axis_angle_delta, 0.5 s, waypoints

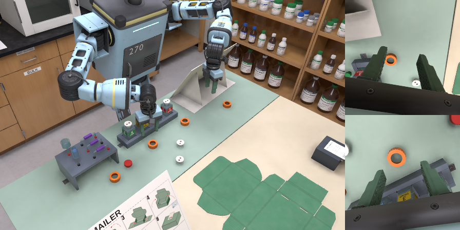R 457 -282 122, -1 1 -100, -31 -95 0, 58. L 503 89 206, 0 0 -100, 94 -33 0, 50. Base. Camera 1202 -889 1044, -53 54 -65, 70 71 2

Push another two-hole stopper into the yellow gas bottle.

right position: 15.6 4.6 -6.7; rotation: 0.00 -0.03 1.00 20.5
left position: 0.0 0.0 -0.1; rotation: -0.64 0.76 -0.04 0.1
base: 0.0 0.0 0.0
